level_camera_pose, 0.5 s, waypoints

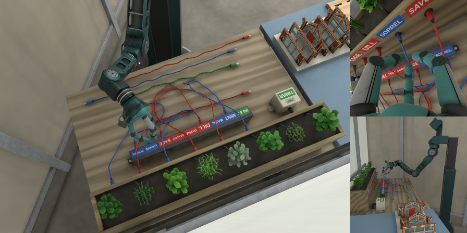R -125 891 274, 39 69 -61, -62 68 38, 19, tips 0 -17 152, 15 9 152, -16 9 153. Base. Camera 1057, -4 93 37, 100 4 0
R469723318539569439438568538019t500500500i500500500m500500500 B500500500

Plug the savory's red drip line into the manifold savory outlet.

R512724347566572481427568505019
